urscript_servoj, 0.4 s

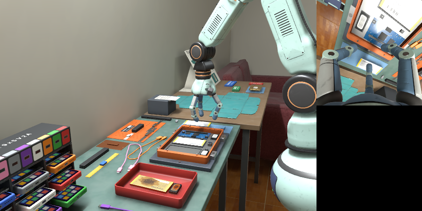R joints 21 6 126 5 40 -24, 309 -128 85, -4 1 -100, 100 -1 -4, 64, tips 0 -40 147, 35 20 147, -35 20 147. Torso joints 192. Base. Camera 43 994 445, 37 -89 -26, -93 -37 -3
servoj([0.3716, 0.1032, 2.2052, 0.0908, 0.7063, -0.4266])
rq_move(140)
set_thumb([0.000, -0.040, 0.147])
set_index([0.035, 0.020, 0.147])
set_middle([-0.035, 0.020, 0.147])
set_torso([0.192])
set_base([0.000, 0.000, 0.0000])

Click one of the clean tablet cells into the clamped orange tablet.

servoj([0.5283, 0.2473, 2.0193, 0.0838, 0.7750, -0.5739])
set_index([0.035, 0.020, 0.146])
set_middle([-0.035, 0.020, 0.146])
